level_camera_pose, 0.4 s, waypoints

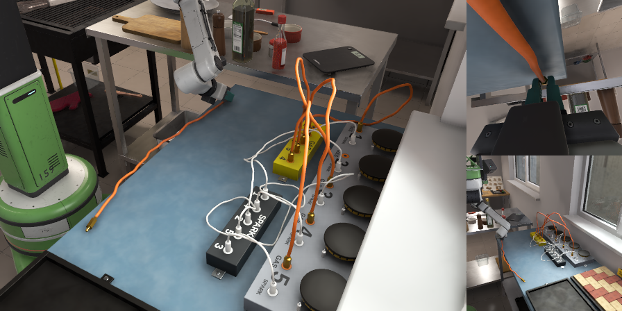R -14 697 1228, 48 62 62, -79 0 61, 13. Base. Camera 721, 0 61 79, 100 -1 0
R496674557548562562421500561013 B500500500

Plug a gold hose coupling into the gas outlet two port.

R502656553538578550413511548000
